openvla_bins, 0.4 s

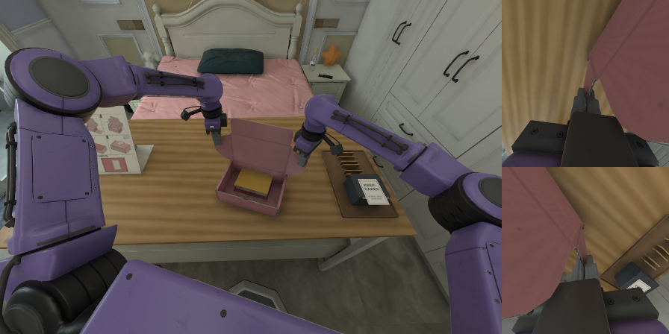R 182 -20 634, 0 62 78, 67 -58 46, 6. L -130 -102 699, 0 63 78, 6 78 -62, 6. Base. Head 16 52. Camera 682, 0 -62 -78

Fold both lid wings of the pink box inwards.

118 134 124 129 165 174 10 131 137 121 129 93 86 10 128 128 128 128 128
